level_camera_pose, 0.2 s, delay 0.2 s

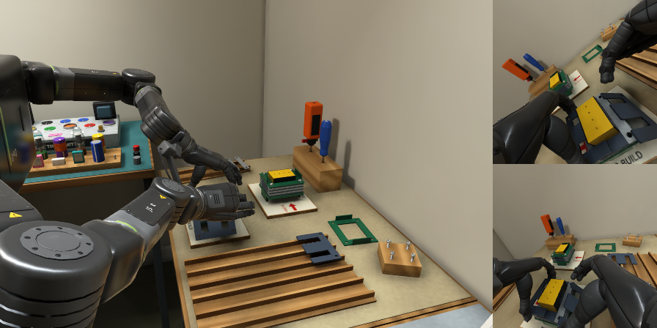R -65 428 728, -13 63 77, 97 -8 23, 83, tips 16 -23 117, 21 71 124, 4 78 125, -13 117 115, -28 114 95. L -78 471 833, 7 100 1, -96 7 -25, 91, tips 16 24 117, 21 -82 125, 4 -82 126, -13 -117 116, -28 -112 96. Base. Camera 529, 0 42 91, 100 0 0
R484607432487563577597492523083t500500500i500500500m500500500r500500500l500500500 L481618458507600501404507475091t500500500i500500500m500500500r500500500l500500500 B500500500

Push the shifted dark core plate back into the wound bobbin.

R484607432487562577597492523082 L480618458507600501404507475096t500499500i500484499m500482500l499500500
